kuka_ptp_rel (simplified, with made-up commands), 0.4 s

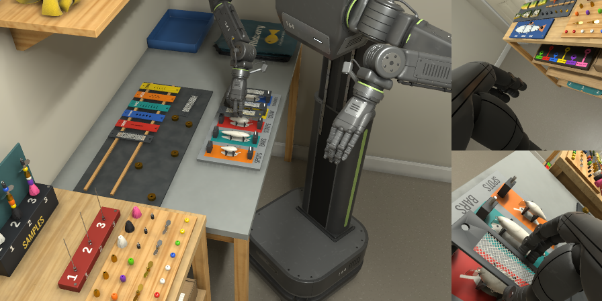R joints 3 72 -76 133 -20 -38 65, 221 -180 896, 1 2 -100, 80 61 2, 33, tips 13 15 104, 20 61 105, 6 61 106, -8 35 47, -18 35 42. L joints 117 104 -102 136 -109 77 -137, 381 389 1221, 0 0 -100, -99 -17 0, 81, tips 13 10 103, 18 -89 104, 3 -90 105, -11 -90 102, -24 -88 86. Torso joints 889. Base. Camera 1077 913 1963, -43 -60 -67, -80 60 -2

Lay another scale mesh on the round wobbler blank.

R: PTP_REL {A1 0.03, A2 -0.21, A3 -0.69, A4 -0.40, A5 -0.90, A6 -0.22, A7 -2.33}
R: GRIP(18.9)
